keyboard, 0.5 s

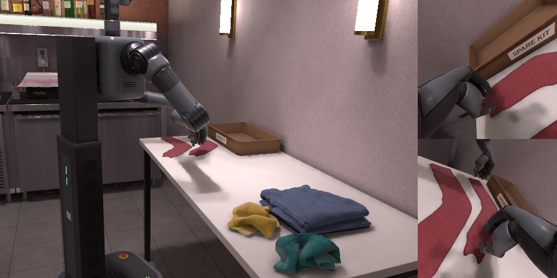R -49 505 1874, 1 100 2, 43 -2 90, 25, tips 17 26 124, 25 68 124, 6 68 125, -14 68 121. L -70 505 2174, 1 100 1, -86 2 -51, 24, tips 17 -27 124, 25 -68 125, 6 -67 125, -14 -67 121. Base. Camera 1367, 1 25 97, 100 -4 0

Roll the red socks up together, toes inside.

R> f18 L> f18
